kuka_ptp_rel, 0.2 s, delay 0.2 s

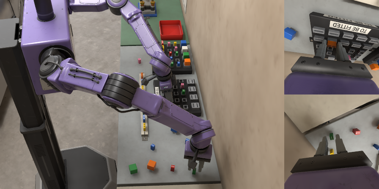R joints 119 48 12 75 -31 -56 -56, 516 -497 904, -1 0 -100, -92 39 0, 28. L joints 96 -12 60 66 78 69 -131, 516 -130 927, 22 -4 -97, 18 98 0, 35. Torso joints 833. Base. Camera 176 -1152 1987, 15 70 -70, 98 -21 -1

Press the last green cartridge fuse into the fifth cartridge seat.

R: PTP_REL {A1 -0.25, A2 0.25, A3 0.26, A4 -0.10, A5 -0.19, A6 0.03, A7 -0.03}
R: GRIP(0.0)
L: PTP_REL {A1 2.77, A2 1.12, A3 1.36, A4 2.12, A5 1.15, A6 2.07, A7 -0.94}
